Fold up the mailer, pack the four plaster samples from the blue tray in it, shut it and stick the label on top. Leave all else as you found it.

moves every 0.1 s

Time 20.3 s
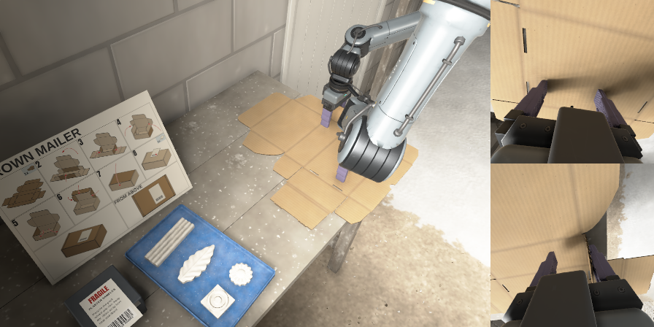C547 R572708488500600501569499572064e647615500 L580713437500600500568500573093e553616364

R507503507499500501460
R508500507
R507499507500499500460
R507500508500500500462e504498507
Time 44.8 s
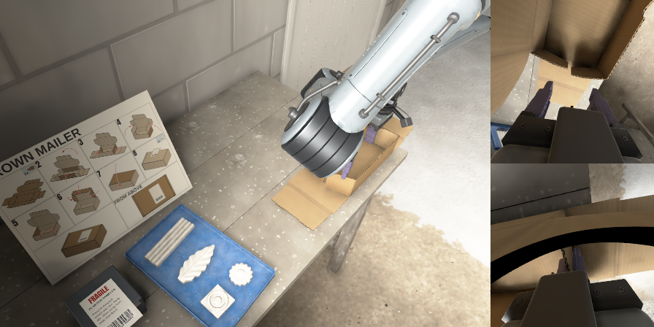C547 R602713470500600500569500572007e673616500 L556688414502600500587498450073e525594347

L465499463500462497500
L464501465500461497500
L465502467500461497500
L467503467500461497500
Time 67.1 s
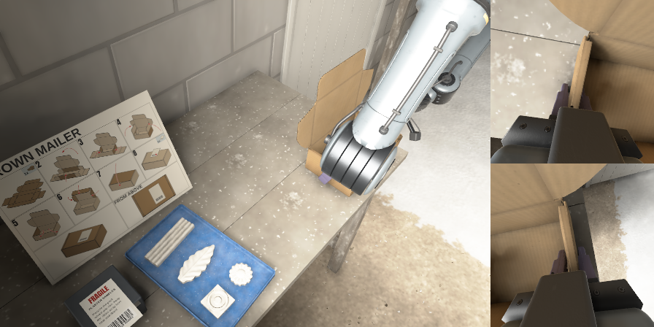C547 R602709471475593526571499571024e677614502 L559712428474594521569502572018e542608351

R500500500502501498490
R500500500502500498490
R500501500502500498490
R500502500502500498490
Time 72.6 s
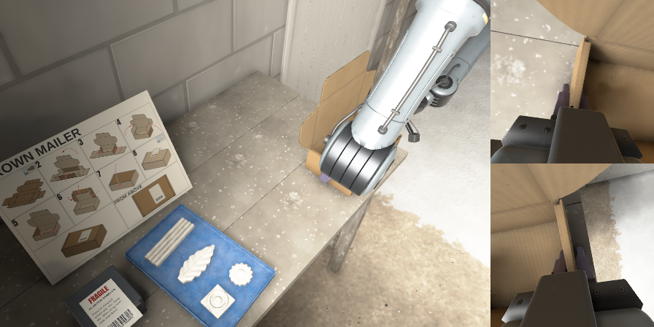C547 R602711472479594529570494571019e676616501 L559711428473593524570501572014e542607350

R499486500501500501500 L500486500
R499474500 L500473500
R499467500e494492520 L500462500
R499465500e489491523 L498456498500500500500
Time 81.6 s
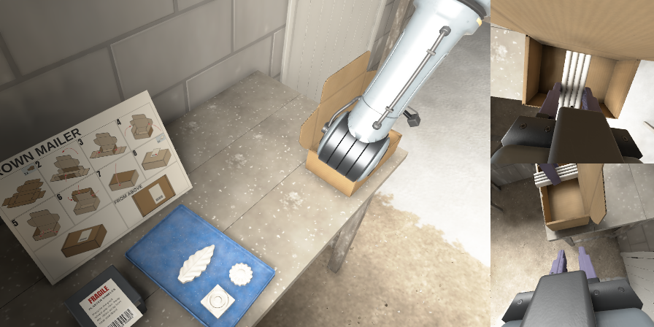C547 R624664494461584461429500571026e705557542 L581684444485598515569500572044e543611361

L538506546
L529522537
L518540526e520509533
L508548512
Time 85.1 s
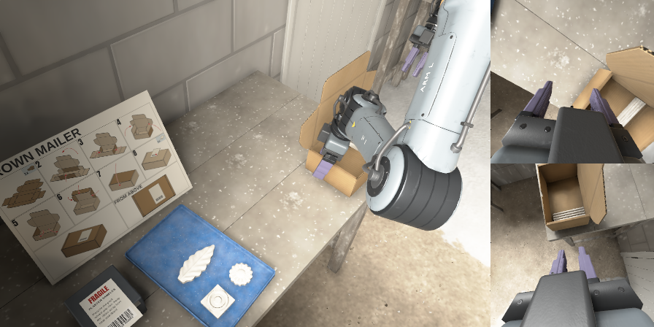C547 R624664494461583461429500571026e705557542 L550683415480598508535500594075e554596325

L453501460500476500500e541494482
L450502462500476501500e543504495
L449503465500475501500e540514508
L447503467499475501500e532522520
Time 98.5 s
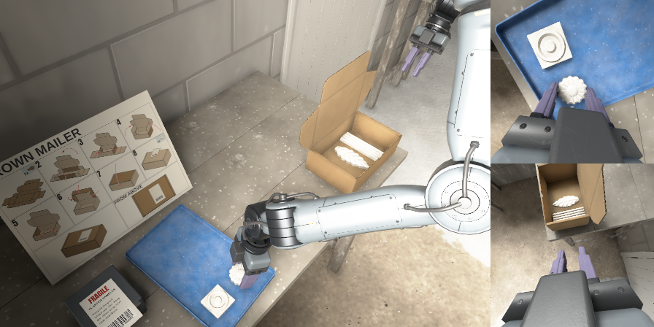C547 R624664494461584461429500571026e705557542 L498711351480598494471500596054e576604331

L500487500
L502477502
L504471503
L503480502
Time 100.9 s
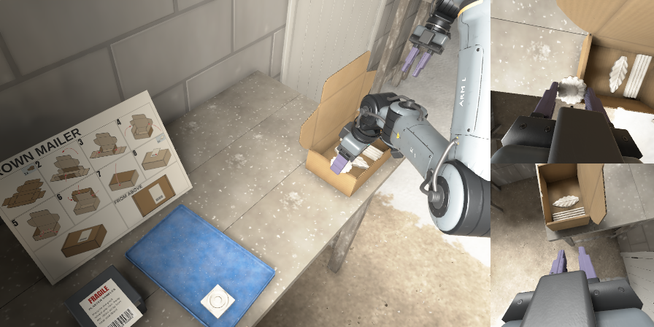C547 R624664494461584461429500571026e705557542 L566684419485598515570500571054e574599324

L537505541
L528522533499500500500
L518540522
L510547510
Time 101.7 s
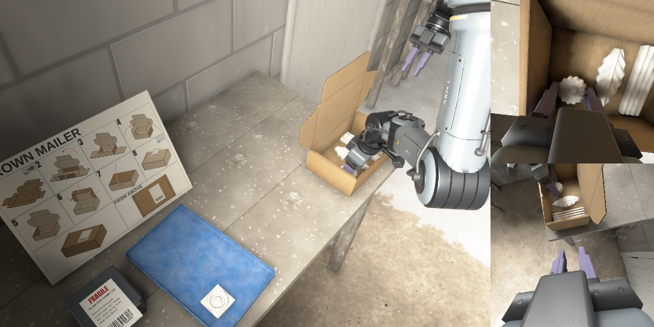C547 R624664494461584461429500571026e705557542 L577709432485598514570500571054e580613346

L500509499
hold
L501501500
L500500500
hold
L500500500500500500510
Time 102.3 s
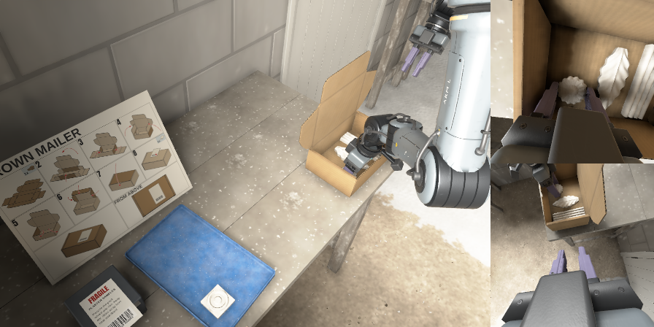C547 R624664494461584461429500571026e705557542 L577712431485598514570500571054e581614346

L500500500500500500509
hold
hold
L500499500
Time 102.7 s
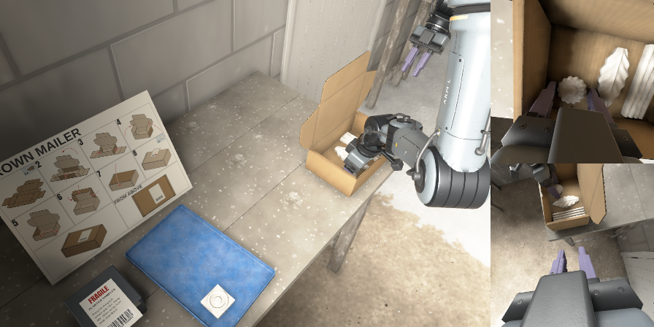C547 R624664494461584461429500571026e705557542 L577712431485598514570500571063e581614346

L500492500
L500483500
L500470500
L499458499
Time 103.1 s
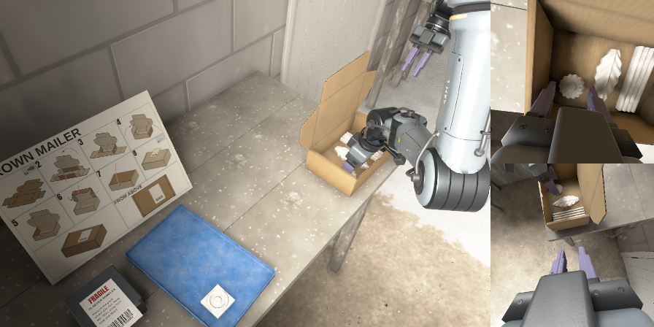C547 R624664494461583461429500571026e705557542 L577704432485598514570500571063e579612344

L495450496
L490448491
L479464478
L467484466500499500503
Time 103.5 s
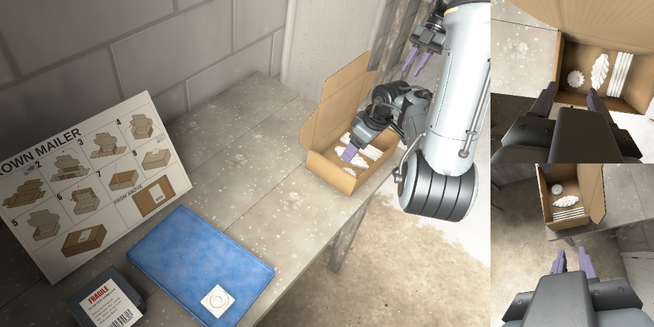C547 R624664494461583461429500571026e705557542 L572684427486598515570500571063e570607336

L462496460
L461501459
L460503459e528474474
L459503457
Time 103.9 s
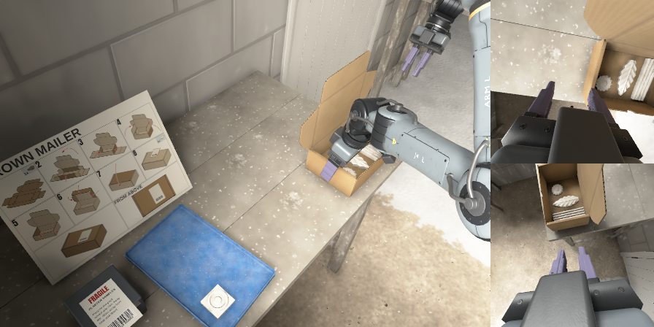C547 R624664494461583461429500571026e705557542 L557684411486598515569500572066e583594320

L457502455
L459502455500499500500
L458503456
L458503456
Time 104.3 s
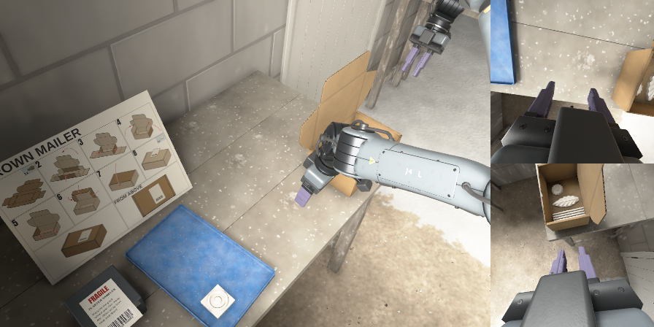C547 R624664494461583461429500571026e705557542 L539685392485598515569499573066e584588315

L458502456499499500500e479486489
L459502456
L458502457
L458503457500499500500
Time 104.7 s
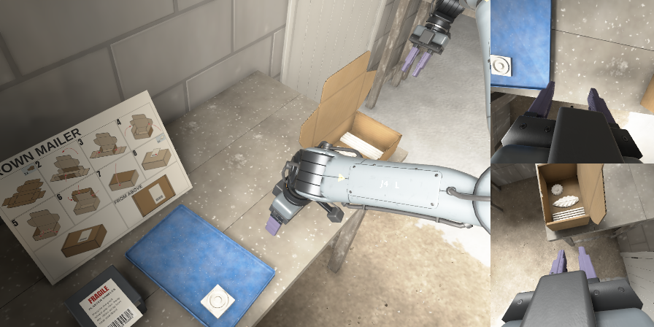C547 R624664494461583461429500571026e705557542 L519686370485598514568500573066e575582310

L458503457
L458503457
L459506457500499500500
L460512458
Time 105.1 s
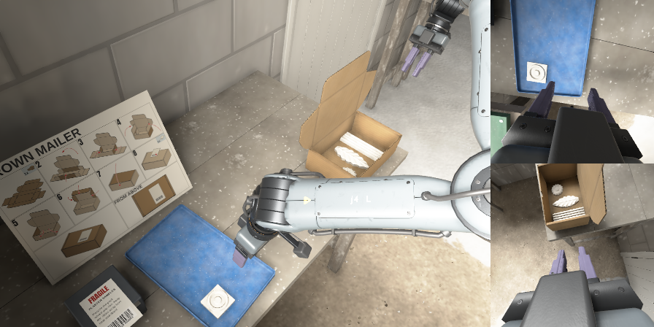C547 R624664494461583461429500571026e705557542 L500688351485598514567499574066e566579310

L465518463
L472522471
L479521478
L485516484499499501500
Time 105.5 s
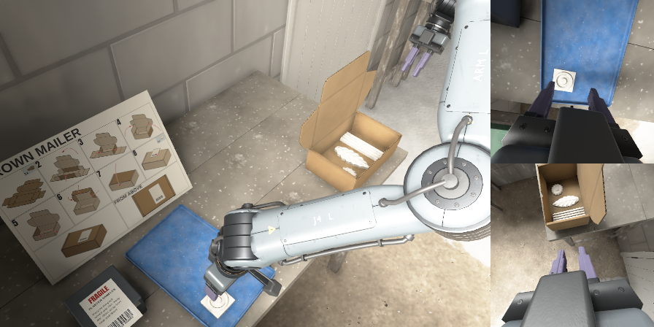C547 R624664494461584461429500571026e705557542 L488696338485598514567499574066e556583314

L491510490
hold
L499501500500500500500
L500500500
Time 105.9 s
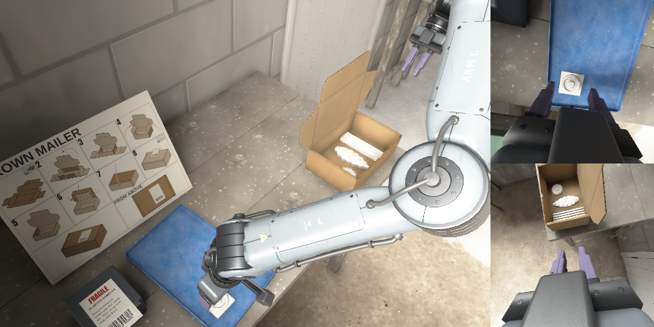C547 R624664494461584461429500571026e705557542 L485699335485598514566500575066e554584316

hold
L501509499
L502523498
L502528500500501500500
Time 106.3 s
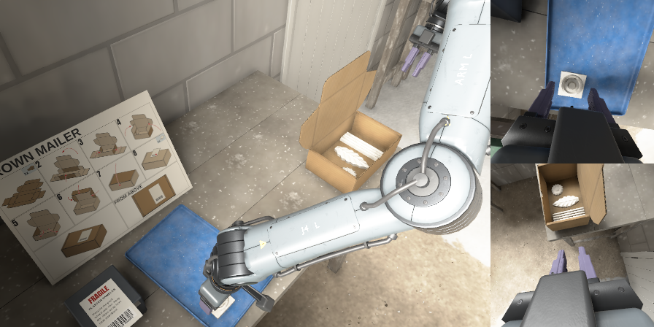C547 R624664494461584461429500571026e705557542 L486704334485598514566500575066e553587318

L501525500
L500516499
L500508499
hold
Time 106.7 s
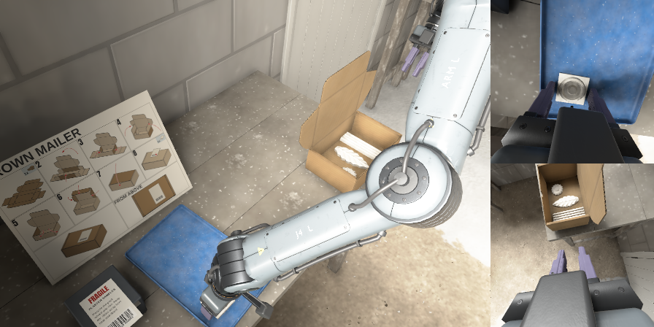C547 R624664494461584461429500571026e705557542 L486712334485598514567500574066e550591323

hold
L500500500500500500483
hold
hold
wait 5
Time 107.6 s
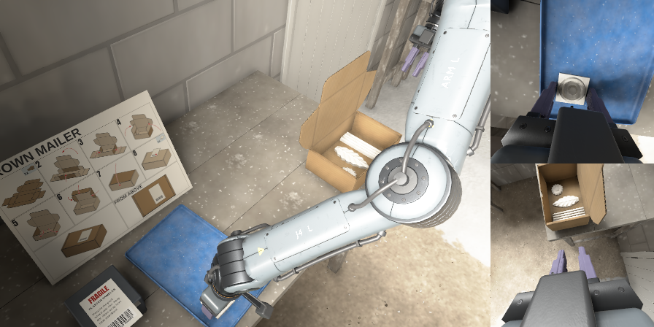C547 R624664494461584461429500571026e705557542 L486712334485598514567500574056e550592323

hold
hold
L500500500500500500492
L500496501
L500490501
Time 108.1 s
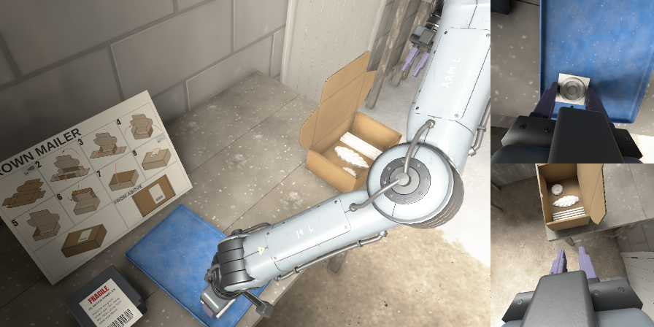C547 R624664494461584461429500571026e705557542 L486711335485598514567500574055e551591323

L501481501
L503471502
L503475502
L502489501
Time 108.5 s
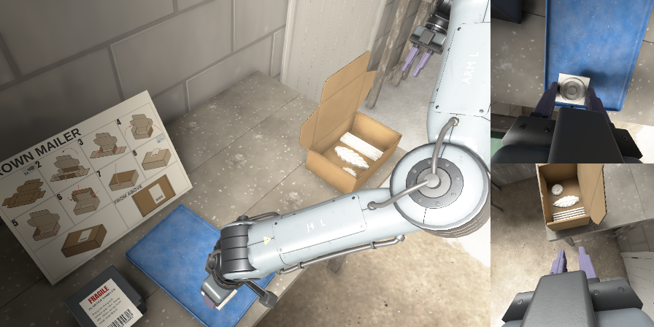C547 R624664494461583461429500571026e705557542 L487701335485598513567500574055e554585316

L500498502
hold
hold
hold
L509484509
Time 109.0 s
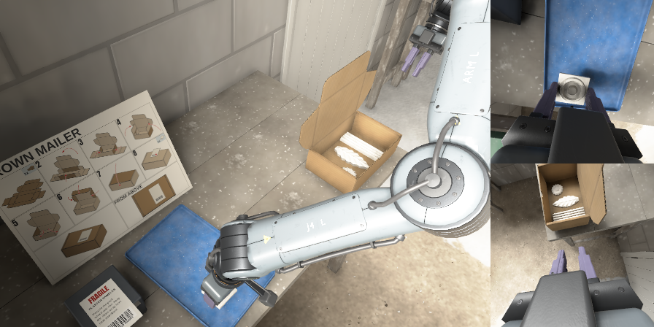C547 R624664494461584461429500571026e705557542 L487701336485598514567500574055e554585316

L519467520
L529464528500501500500
L534469536
L537481543e521494493
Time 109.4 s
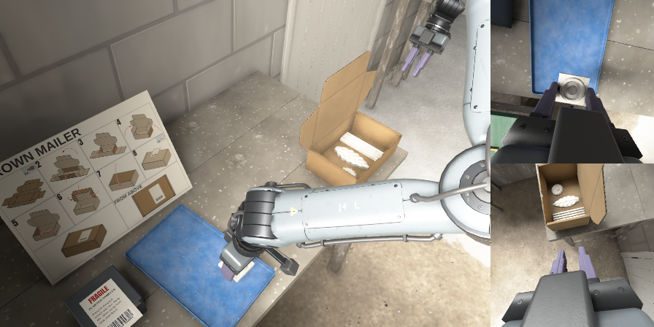C547 R624664494461583461429500571026e705557542 L498686347484598514568500574055e565578309

L539493547
L540498548500501500500
L540499549
L540499548501501500500
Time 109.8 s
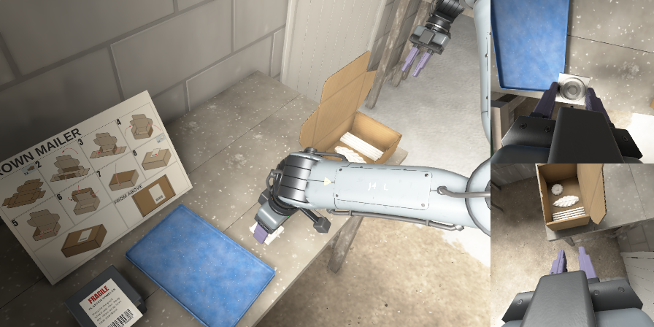C547 R624664494461584461429500571026e705557542 L513684365485598513568501573055e573581310

L540499548501502499500
L540499548
L539499549
L539500549
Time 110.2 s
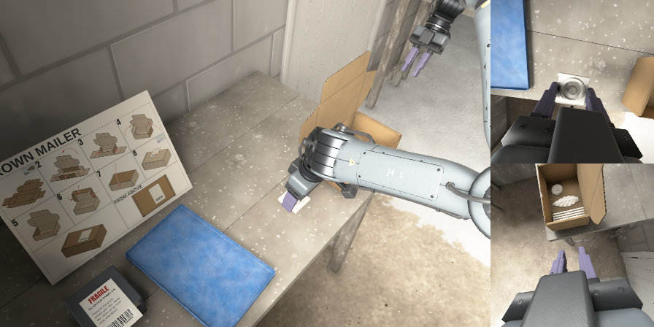C547 R624664494461584461429500571026e705557542 L530684386485598514569500572055e580588315

L539500548500501500500
L539499548
L539498549501501500500
L539499548
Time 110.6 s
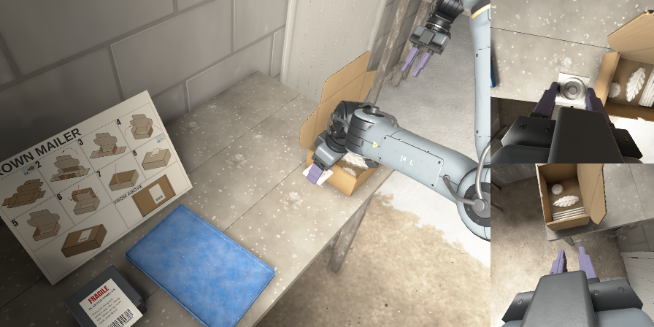C547 R624664494461584461429500571026e705557542 L550684411486598515570499571055e581597322

L537499546
L533501548
L528505551
L519521545
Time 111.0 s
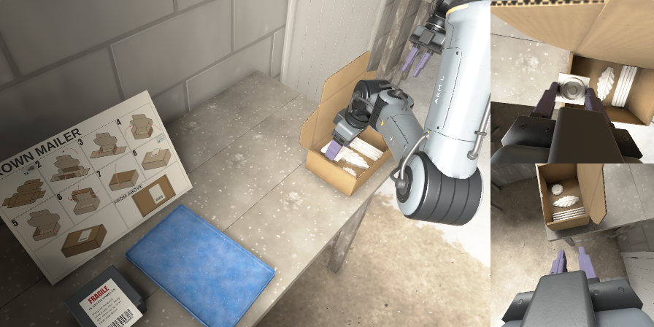C547 R624664494461584461429500571026e705557542 L562684429485598515570500571055e566608338

L510538534
L505547518
L502548505
L500538499
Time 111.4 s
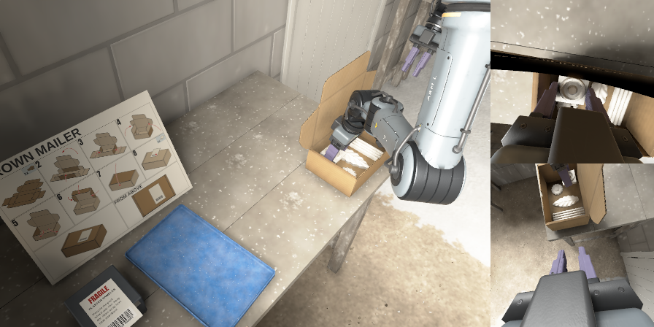C547 R624664494461584461429500571026e705557542 L566701442485598515570500571055e573615351

L501525498500500500500
L500514499
L500509500
hold
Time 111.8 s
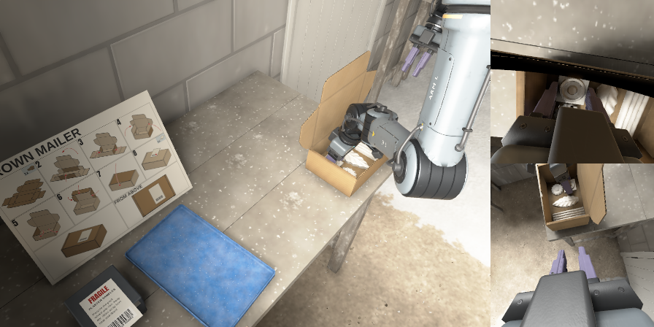C547 R624664494461584461429500571026e705557542 L566711442485598515570500571055e575617353

L500501499
L500500499
hold
L500500500500500500510
L500500500500500500509
hold
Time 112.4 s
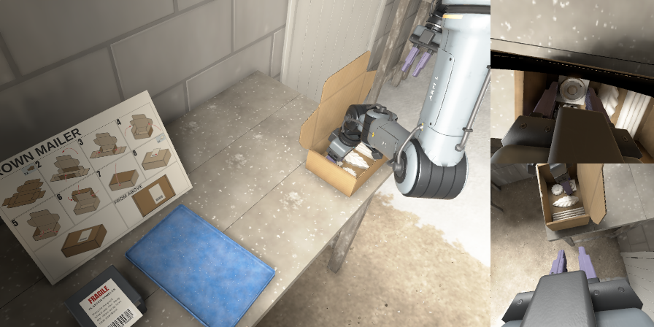C547 R624664494461584461429500571026e705557542 L566711442485598515570500571055e575617353

hold
hold
hold
L500499500
L500492500
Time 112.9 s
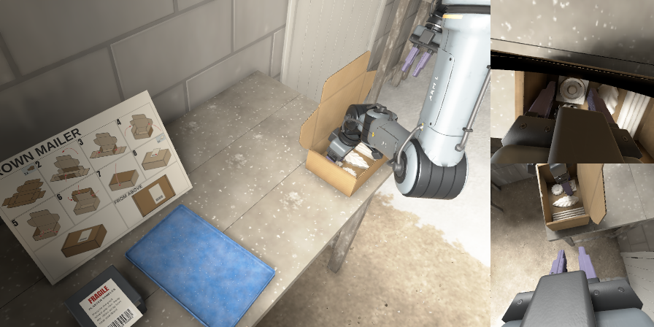C547 R624664494461584461429500571026e705557542 L566711442485598515570500571064e575617353

L500484500
L501477499
L502471498
L502462495
